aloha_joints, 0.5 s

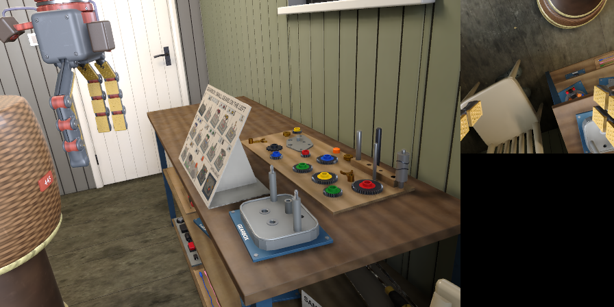R joints 34 10 31 100 0 39 -34, 449 -289 339, 0 0 -100, 0 100 0, 132. Torso joints 401. Base. Camera 635 -771 494, -1 93 -36, 99 -3 -10
[0.599, 0.169, 0.547, 1.749, 0.001, 0.675, -0.599, 1.00, 0.401, 0.000, 0.000, 0.000]

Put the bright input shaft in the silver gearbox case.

[0.598, 0.170, 0.547, 1.748, 0.000, 0.676, -0.598, 1.00, 0.401, 0.063, 0.042, 0.000]
